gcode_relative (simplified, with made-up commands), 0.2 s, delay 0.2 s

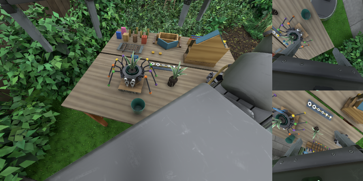R 410 -501 377, 0 0 -100, 0 -100 0, 110. L 388 -21 433, 0 0 -100, 0 100 0, 110. Base. Camera 112 -35 553, 46 -28 -84, -51 -86 0

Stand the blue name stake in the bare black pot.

M100 (base) -57.2 -0.1 0.2
